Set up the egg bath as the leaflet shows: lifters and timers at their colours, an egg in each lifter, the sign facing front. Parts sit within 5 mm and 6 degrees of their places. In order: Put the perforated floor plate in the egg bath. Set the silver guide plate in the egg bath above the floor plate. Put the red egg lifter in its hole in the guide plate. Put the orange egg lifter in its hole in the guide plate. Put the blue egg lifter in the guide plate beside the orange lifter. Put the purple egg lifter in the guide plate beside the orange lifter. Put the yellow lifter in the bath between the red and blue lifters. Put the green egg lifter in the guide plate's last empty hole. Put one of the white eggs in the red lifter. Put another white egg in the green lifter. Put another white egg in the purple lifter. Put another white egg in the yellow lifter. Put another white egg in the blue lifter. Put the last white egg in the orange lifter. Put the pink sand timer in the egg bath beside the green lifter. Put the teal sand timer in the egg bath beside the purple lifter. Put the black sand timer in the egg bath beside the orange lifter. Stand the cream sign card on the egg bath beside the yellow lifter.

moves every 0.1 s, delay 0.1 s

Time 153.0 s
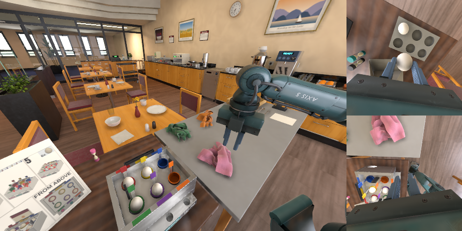C530 R549572322500600500580500440022e617536297 L302604244500600501427499568041e369545207

Re500500500 L508446534500505500500e501478524
L517452540500508500500
L526462543499510500500
L532470546500511500500
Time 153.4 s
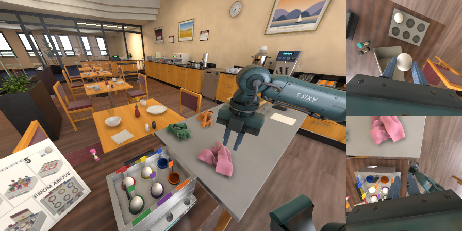C530 R549572322500600500580500440022e617536297 L307581259500600500433500575041e369537217

L538477546500513500500
L541480546500514500500
L544484546500514500500
L546487544500514500500
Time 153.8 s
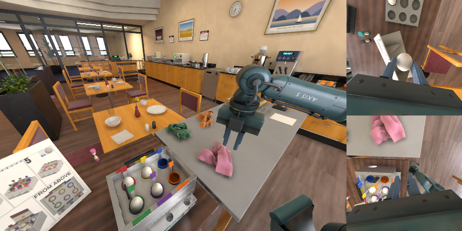C530 R549572322500600500580500440022e617536297 L324572279499600500449500586041e370533221

L548488543500514499500
L549489541500514499500e505490519
L550491540501515500500e505490521
L551492539501515500500e507491522
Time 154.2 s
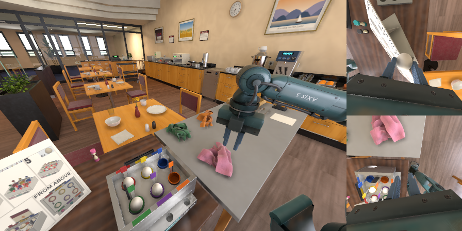C530 R549572322500600500580500440022e617536297 L344567297500600500468500595041e371530228

L552493537500514499500
L554492535500515499500
L555493533500515500500
L556494532500515500500
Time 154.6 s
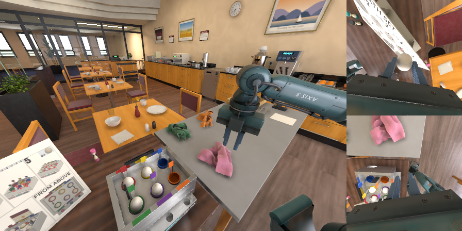C530 R549572322500600500580500440022e617536296 L368564313500600500490500600041e375526239

L556495531500515500500
L557495529500515500500e518491529
L559495527500515500500e521490530
L559496526500514499500e523493530
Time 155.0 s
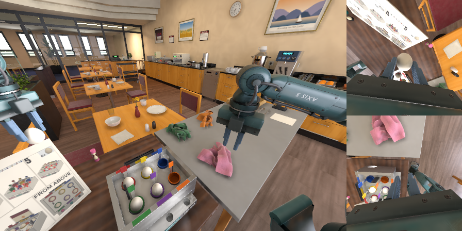C530 R549572322500600500580500440022e617536297 L392562326499600500513500599041e382523252

L560497525501515499500e525495530
L560497523501515500500e527495529
L561498520500514500500e531495530
L561498519500514500500
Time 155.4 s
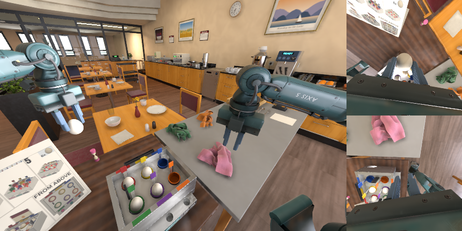C530 R549572322500600500580500440022e617536297 L418560336500600500534500594041e393521265

L562499518500515500500
L562500516500515500500
L563501514500514499500
L563503513500514499500
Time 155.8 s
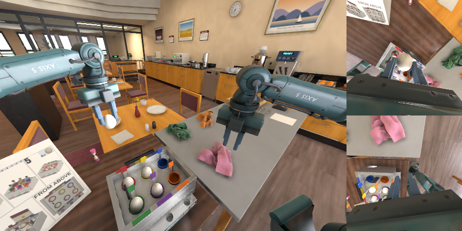C530 R549572322500600500580500440022e617536297 L445560343500600500554501584041e409519277

L564505511501514500500
L563507509501514500500
L562512507500514500500
L559519505500513500500
